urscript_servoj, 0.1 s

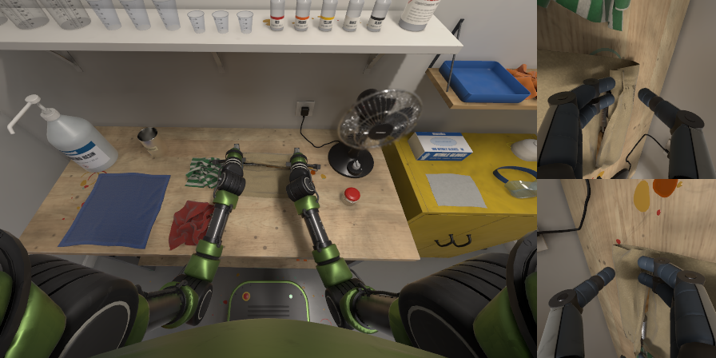R joints -18 -2 103 -48 -28 -133, 636 -115 963, 67 -3 -74, -74 3 -67, 28, tips 0 -23 145, 12 22 147, -12 22 147. L joints -15 0 102 -40 -26 -141, 651 131 969, 67 2 -74, 74 2 67, 29, tips 0 24 145, 12 -22 146, -12 -22 146. Torso joints 686. Base. Head 0 58. Camera 102 0 1677, 53 0 -85, 0 -100 0
servoj([-0.3138, -0.0295, 1.7946, -0.8398, -0.4805, -2.3126]) # right
rq_move(198) # right
set_thumb([0.000, -0.023, 0.145]) # right
set_index([0.012, 0.022, 0.147]) # right
set_middle([-0.012, 0.022, 0.147]) # right
servoj([-0.2562, -0.0012, 1.7873, -0.6921, -0.4557, -2.4635]) # left
rq_move(197) # left
set_thumb([0.000, 0.024, 0.145]) # left
set_index([0.012, -0.022, 0.146]) # left
set_middle([-0.012, -0.022, 0.146]) # left
set_torso([0.686])
set_base([0.000, 0.000, 0.0000])
set_head([0.0008, 1.0127])

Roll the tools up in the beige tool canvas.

servoj([-0.3120, -0.0230, 1.8014, -0.7910, -0.5013, -2.3613]) # right
rq_move(195) # right
set_thumb([0.000, -0.024, 0.146]) # right
set_index([0.012, 0.023, 0.147]) # right
set_middle([-0.012, 0.022, 0.146]) # right
servoj([-0.2503, 0.0127, 1.7846, -0.6319, -0.4827, -2.5221]) # left
rq_move(194) # left
set_thumb([0.000, 0.024, 0.146]) # left
set_index([0.012, -0.023, 0.147]) # left
set_middle([-0.012, -0.023, 0.147]) # left
set_base([0.000, 0.000, -0.0003])
